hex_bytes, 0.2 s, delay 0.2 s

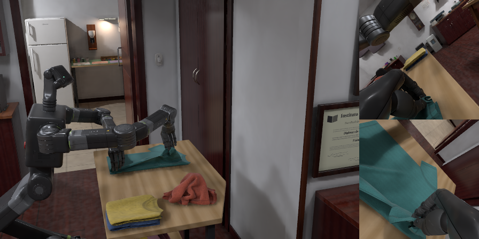R -79 738 1866, 18 96 -19, -26 24 93, 0, tips 13 43 124, 22 50 126, 2 50 126, -13 47 121, -27 49 110. L -355 799 1768, 10 92 -39, -24 40 88, 0, tips 16 -39 125, 22 -52 126, 5 -50 127, -13 -47 121, -27 -49 110. Base. Camera 834, -1 30 96, 100 3 0

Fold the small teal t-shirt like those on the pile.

80478A82C7E18067FCFFF8008008008008008008008008008008008008008008007FF7DD8227C37FE7FDFFF800800800800800800800800800800800800800800800800800800
